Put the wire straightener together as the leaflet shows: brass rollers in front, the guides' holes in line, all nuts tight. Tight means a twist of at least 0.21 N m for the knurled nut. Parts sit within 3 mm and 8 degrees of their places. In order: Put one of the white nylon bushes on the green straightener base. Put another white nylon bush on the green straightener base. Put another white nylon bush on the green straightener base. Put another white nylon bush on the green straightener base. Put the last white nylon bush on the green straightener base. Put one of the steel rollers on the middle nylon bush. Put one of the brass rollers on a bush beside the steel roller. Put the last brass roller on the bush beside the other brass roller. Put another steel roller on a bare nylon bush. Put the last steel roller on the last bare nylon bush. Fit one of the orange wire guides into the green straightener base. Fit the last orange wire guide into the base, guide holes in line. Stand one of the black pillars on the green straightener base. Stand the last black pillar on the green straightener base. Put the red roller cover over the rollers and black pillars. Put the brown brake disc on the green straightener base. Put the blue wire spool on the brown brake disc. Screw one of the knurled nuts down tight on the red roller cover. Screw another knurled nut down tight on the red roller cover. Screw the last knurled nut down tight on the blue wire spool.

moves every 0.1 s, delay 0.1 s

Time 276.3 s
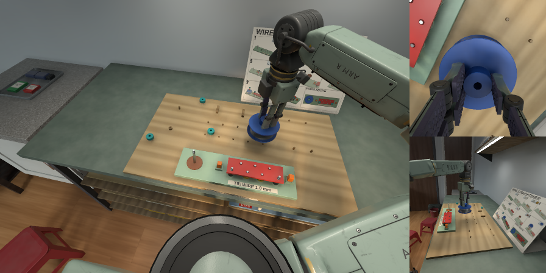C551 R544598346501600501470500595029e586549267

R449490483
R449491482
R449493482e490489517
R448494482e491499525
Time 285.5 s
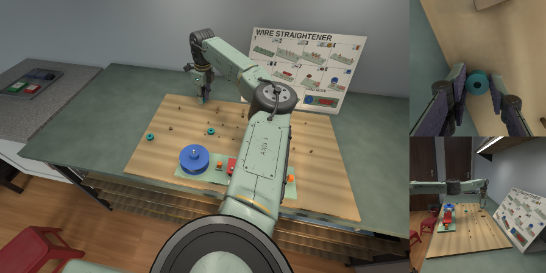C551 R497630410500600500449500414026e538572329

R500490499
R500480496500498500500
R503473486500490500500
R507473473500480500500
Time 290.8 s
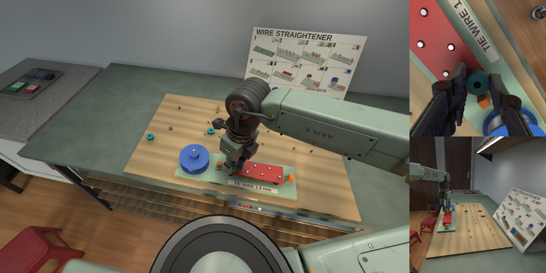C551 R520618317500600500420500440026e588547258

R500501500500557500500e500502501
R500501500500557500500e500505503
R500500500500558500500e498497501
R500500500500558500500e500503502
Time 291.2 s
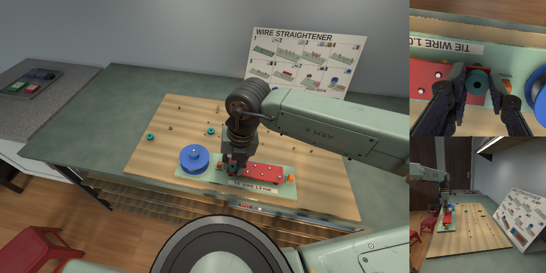C551 R520618317500600500402500520026e588547258

R500500500500558500500e499501502
R500500500500557500500e500501501
R500500500500556500500e499499501
R500500500500558500500
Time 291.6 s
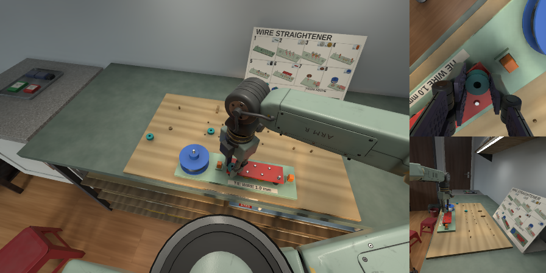C551 R520618317500600501449500586026e588547258

R500500500500558500500
R500500500500552500500e495487499
R500500500500534500500
hold
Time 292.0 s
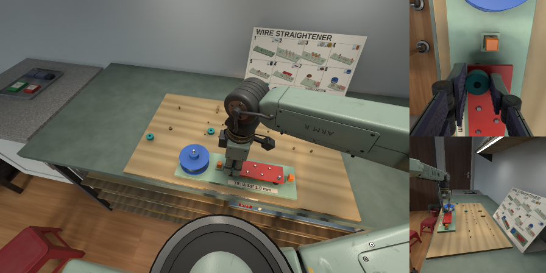C551 R520618317501600500529499596026e586542257

R500500500500502500500
hold
R500500500500496501507
R500500500500475500500e505515503
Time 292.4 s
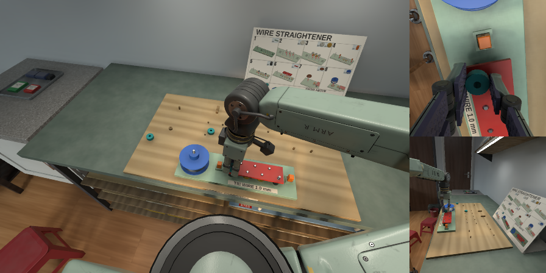C551 R520618317500600500539499592026e586541257

R500500500500453500500
R500501500500442500500
R500500500500440500500
R499500500500440499500e505524508
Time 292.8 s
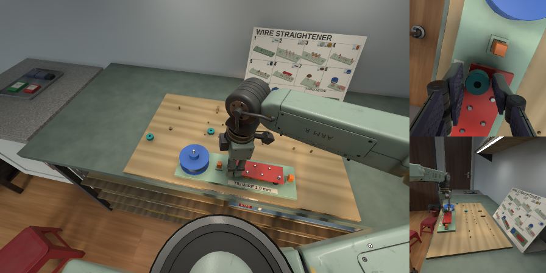C551 R520618317500600500483499598033e588549258

R500500500500438499500
R500501500500438500500
R500500500499440500500
R500500500500439500500
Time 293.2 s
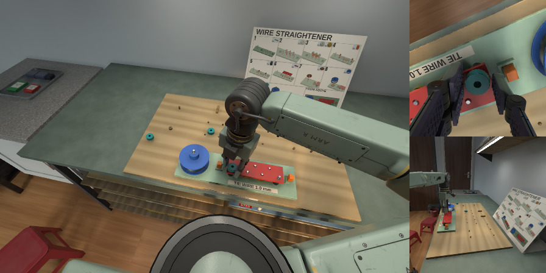C551 R520618317500600500413500549033e590559260

R500500500500438500500
R500500500500440500500e501520506
R500500500500439500500
R500501500500438500500e500506502
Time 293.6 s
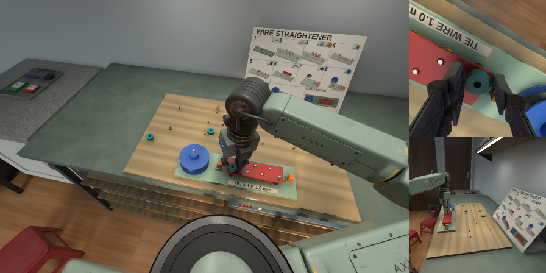C551 R520618317500600500407500463033e591567263

R500500500500438500500e500498500
R500500499500439499500
R500500500500439500500e500499500
R501500500500440500500e500496498
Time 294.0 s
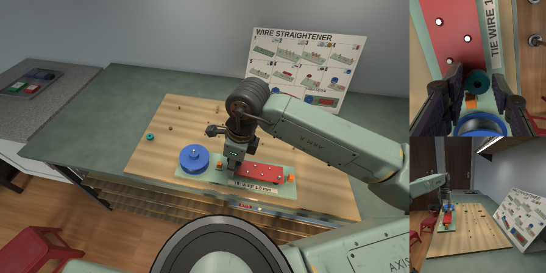C551 R520618317500600500473500404033e591570263

R501500500500439500500
R500500500500439500500e500500500
R500500501500440500500e500498500
R500500500500439500500e500503501
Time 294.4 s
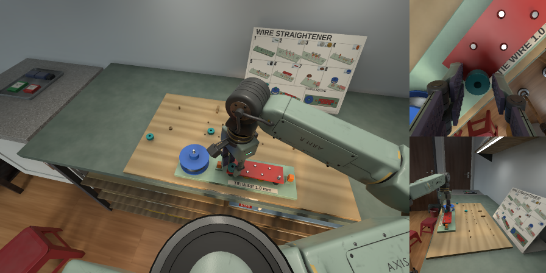C551 R520618317500600500558500418033e591570263

R500500500500439500500e499497500
R500500500500439500500
R500500500500447500490e500505501
R500500500500489500500
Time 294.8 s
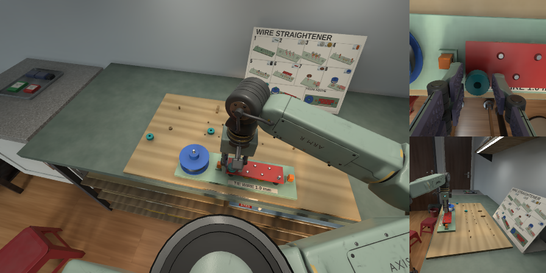C551 R520618317500600500600500493033e591570263

R500500500500533500500
R500500500500556500500
R500500500500562500500
R500500500500562500500
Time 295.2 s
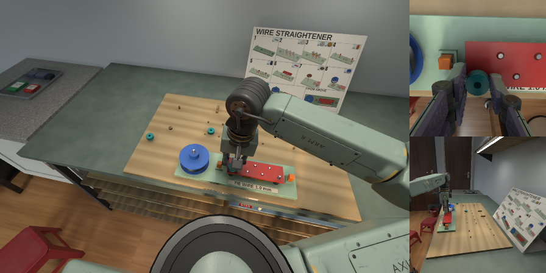C551 R520618317500600500595500470026e591566262

R499500500500561500500
R499500500500560500500
R499500500500560500500
R499500500500562500500
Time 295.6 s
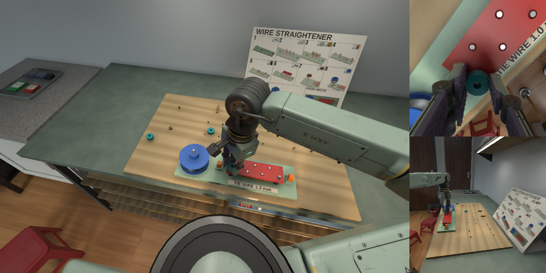C551 R520618317500600500536500407026e590557260

R499500500500561500500
R499500500500561500500
R499500501500560500500e498489498
R499500501501561500500e500498500
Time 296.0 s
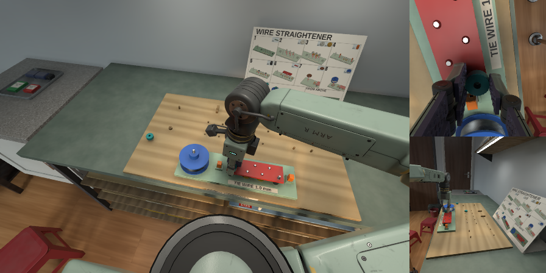C551 R520618317500600500449500414026e588547258

R499500501501562500500e500498500
R500500501500561500500e500500500
R500500501500562500500e500500500
R500500501500560500500e501503501
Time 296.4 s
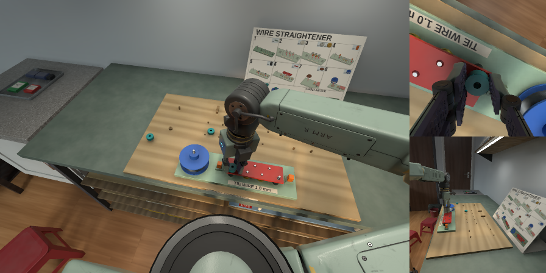C551 R520619317500600500401500487026e588547258

R500500501501562500500e500501500
R500500501500561500500e500502501
R500500501500562500500e498495499
R500500501500562500500e500501501
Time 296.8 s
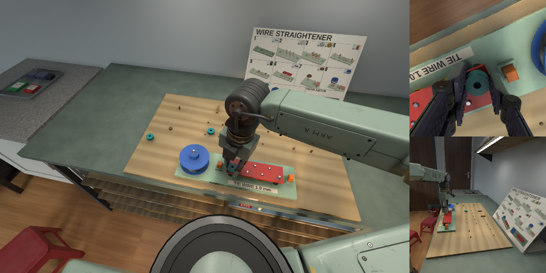C551 R520619317500600500427500568026e588547258

R500500500500561499500e499497501
R501500500500561500500
R501500500500558500500
R500500500500537500500
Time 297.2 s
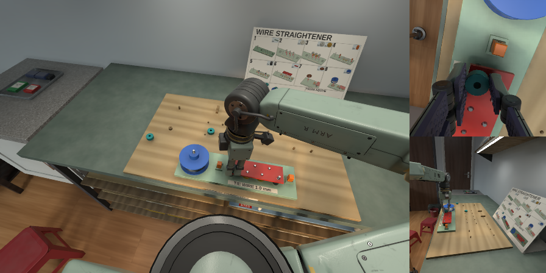C551 R520619317500600500508500600026e587544258

hold
hold
hold
R500500500500475500507
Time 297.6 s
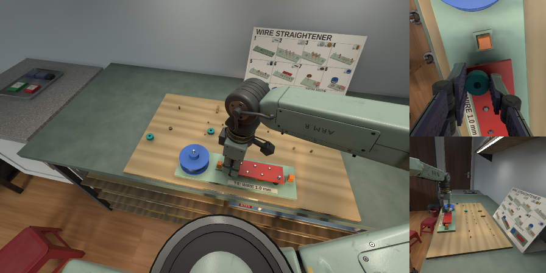C551 R520619317500600500539500592026e585540257

R500500500500450500500e508523505
R500500500500439500500
R500500500500439500500
R500500500500439500500
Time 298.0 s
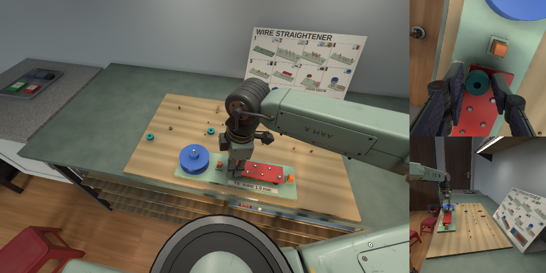C551 R520619317500600500483500599033e588547258

R500500500500440500500e506524505
R500500500500439500500
R500500500500438500500
R500500499500439499500
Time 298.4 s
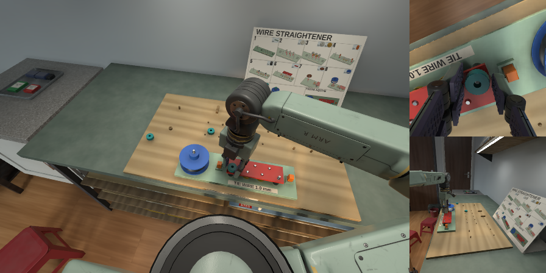C551 R520618317500600500412500548033e590557260

R500500499500439499500
R500500500500439500500e502523506
R500500500500440500500
R500501500500439500500
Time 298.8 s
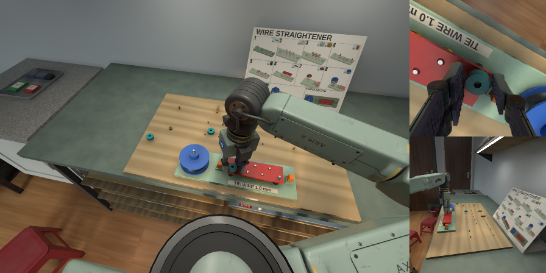C551 R520618317500600500407500462033e591566262

R500501500500439500500e500501500
R500500500500439500500
R500499500500440500500e500504501
R500500500500438500500e499497500
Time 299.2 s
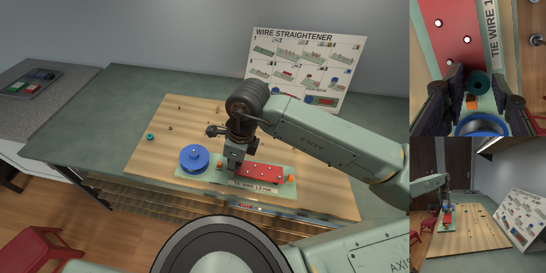C551 R520618317500600500471500404033e592570263

R500500500500439500500e499496500
R500500500500439500500
R500500500500438500500e500497499
R501500500500440500500
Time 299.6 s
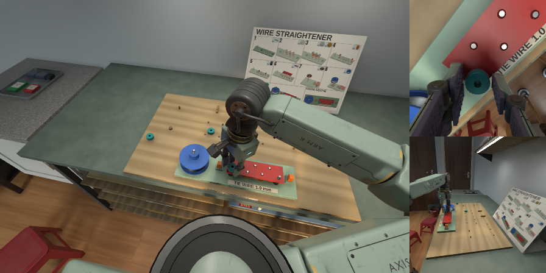C551 R520618317500600500558500419033e592571263

R500500500500438499500e500501502
R500501501500439500500e500495499
R500500500500447500491
R500499499500488500500
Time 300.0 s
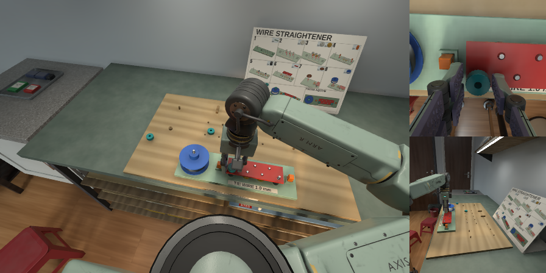C551 R520619317500600500600500493033e591569263

R500500500500534500500
R500501500500557500500
R500501500500561500500
R500501500500561500500
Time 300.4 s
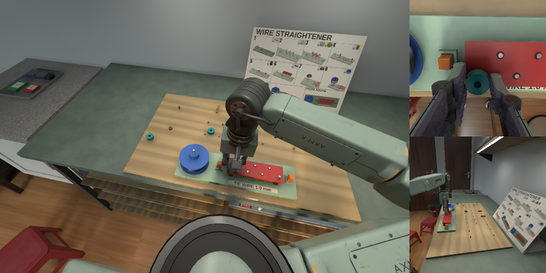C551 R520618317500600500595500469026e591565262

R500501500500560500497
R500501500500562500500
R500500500500561500500
R500500500500560500500
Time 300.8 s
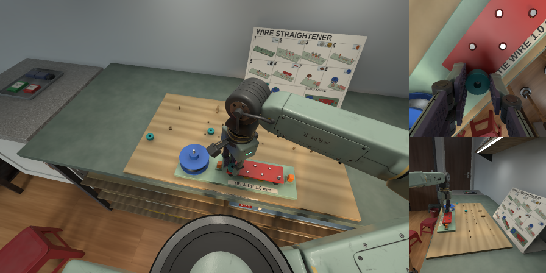C551 R520618317500600500535500406026e590556260

R500500500500562500500
R500500500500562500500e494482498
R500500500500561500500e497493500
R500500500500560500500e498494499
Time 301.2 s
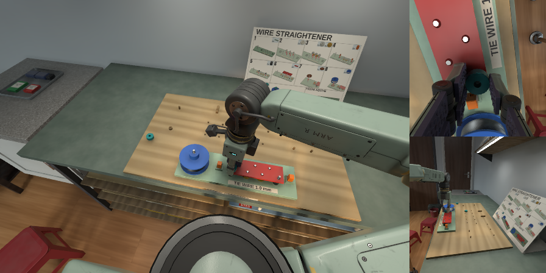C551 R520618317500600500448500414026e588548258

R500500500500561500500e500501501
R500500500500560500500e499499501
R500500500500560500500e501503501
R500500500500562500500
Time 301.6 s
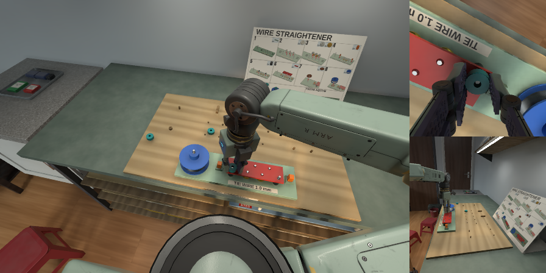C551 R520619317500600500401500485026e588547258

R500500500500561500500e500501501
R500501500500561500500e500500501
R500500500500562500500e502506502
R499500500500561500500e500499501
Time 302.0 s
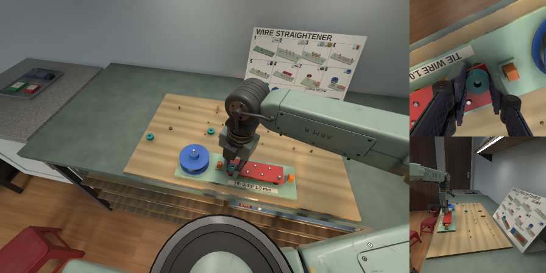C551 R520619317500600500427500568026e587547258

R499500500500560501500e498494498
R499500500500562501500e499497499
R499500500500558500500
R499500500500537500500e497493500
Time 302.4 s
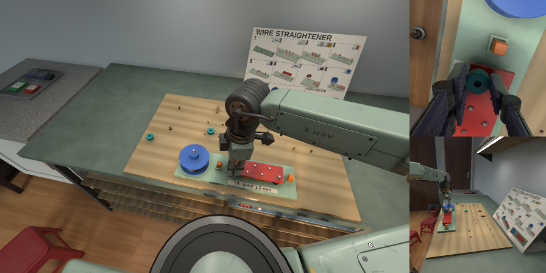C551 R520619317500600500508500600026e587546258

hold
hold
hold
R499500501500475501507
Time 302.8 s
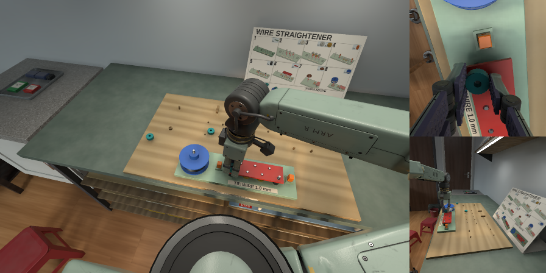C551 R520619317501600500540500592026e586544257

R499500501500450501500
R499500500500438500500
R500500500500439500500e506525506
R500500500500438500500
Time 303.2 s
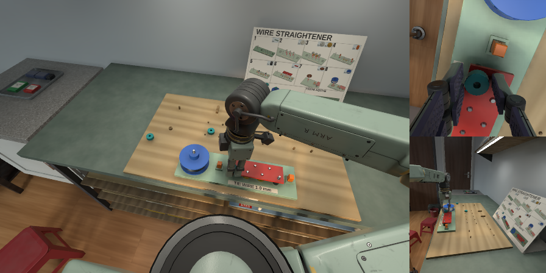C551 R520619317500600500484500599033e588550259

R500501500500440500500
R500500500500439500500
R500500500500440500500
R500500500500440500500e502522506
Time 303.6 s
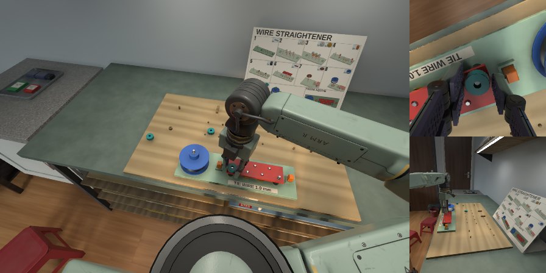C551 R520619317500600500412500548033e591560261

R500501500500438500500
R500500500500439500500
R500500500500439500500
R500500500500439500500e499500502
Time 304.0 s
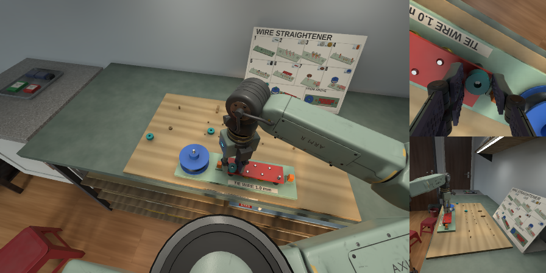C551 R520618317500600500407500462033e591568263

R500500500500440499500
R500500499500439499500e501503501
R500501499500439500500e500497498
R500500500500439500500
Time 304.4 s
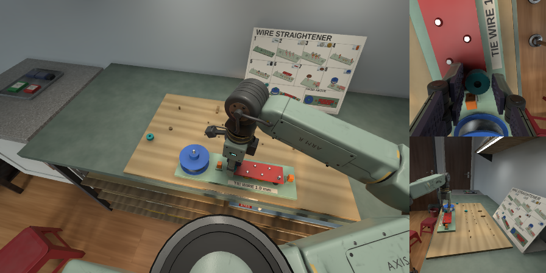C551 R520619317500600500472500404033e591571264

R500499500500439500500e500508502
R500500500500440500500e500496498
R500500500500439500500
R500500500499439500500e500503502
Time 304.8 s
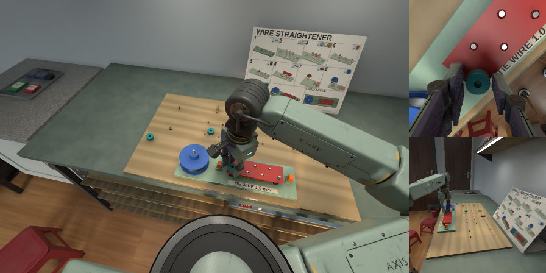C551 R520619317500600501557500418033e591570263

R500501501499440500500e500496500
R501500501500439500500
R501499500500448500491
R500500500500489500500
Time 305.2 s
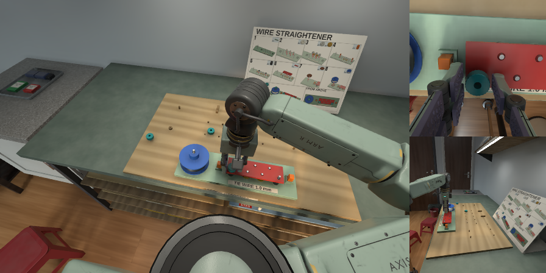C551 R520618317500600500600500494033e592570263

R499501500500534500500
R500500499500557500500
R500500499500561500500
R499500499500561500500
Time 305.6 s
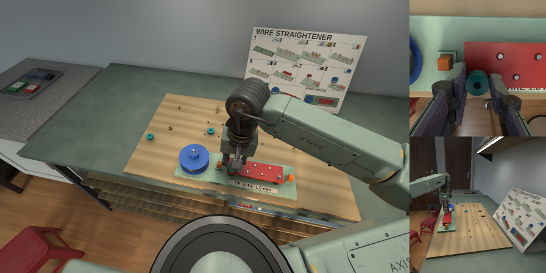C551 R520619317500600500595500469026e591568263

R499500500500561500497
R499500500500561500500
R499500500500562500500
R499500500500561500500
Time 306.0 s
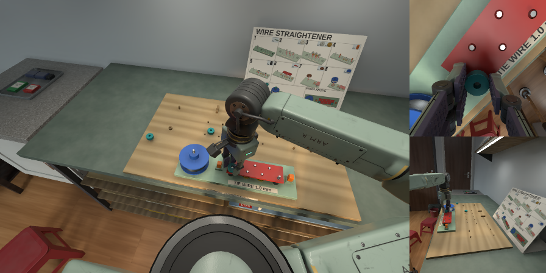C551 R520619317500600500535500406026e590559261

R499500500500561500500
R499500501500561500500
R499500501501561500500
R500500501501562500500e498492498
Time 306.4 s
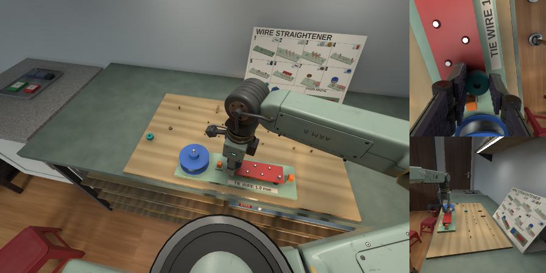C551 R520619317500600500450500414026e588550259

R500500501500561500500
R500500501500561500500e501503501
R500500501500561500500e500501500
R500500501500560500500e502505500
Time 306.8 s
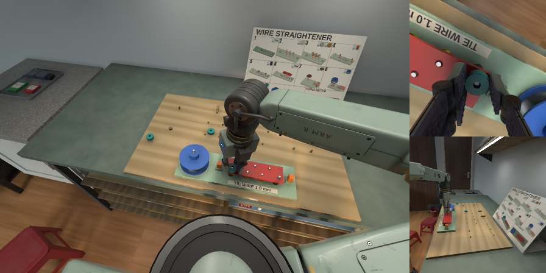C551 R520619317500600500401500487026e588547258

R500500500500562500500e499498500
R500500500500560499500e501501501
R500500500500560499500e499497501
R500500500500561500500e501503500
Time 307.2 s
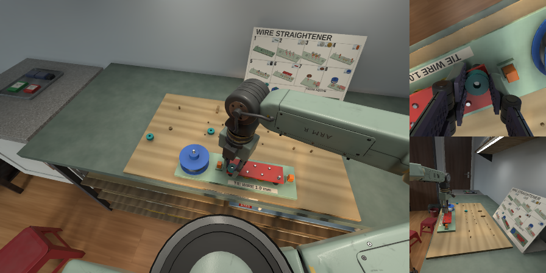C551 R520619317500600500427500568026e588547258

R500500500500562500500e500500500
R500500500500562500500
R500500500500558500500
R500500500500537500500
